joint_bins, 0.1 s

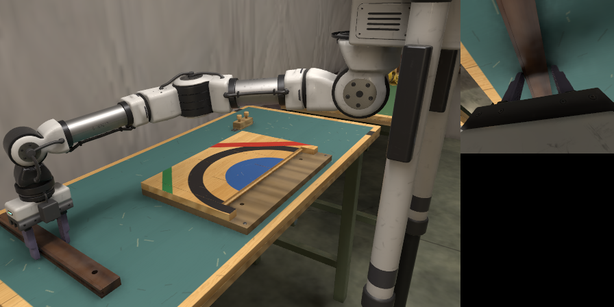R joints -16 86 -95 58 -92 84 -104, 708 469 14, 1 0 -100, -2 -100 0, 56. Torso joints 686. Base. Camera 3 766 488, 55 -74 -39, -81 -59 -3

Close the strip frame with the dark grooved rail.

128 128 128 128 128 128 128 37 128 128 128 128
